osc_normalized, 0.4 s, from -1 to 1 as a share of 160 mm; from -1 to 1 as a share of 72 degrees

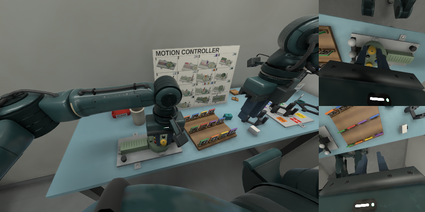R 251 -369 174, -1 -1 -100, -10 -99 1, 28. L 310 -112 65, 0 1 -100, 17 99 1, 28. Base. Head -19 40. Camera 110 -27 413, 72 -25 -64, -32 -95 0

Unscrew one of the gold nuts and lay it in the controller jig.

[0.000, 0.000, 0.000, 0.000, 0.000, 0.000, 0.49, 0.001, 0.002, 0.001, -0.001, 0.007, -0.654, 0.48, 0.000, 0.000, 0.000, 0.000, 0.000]
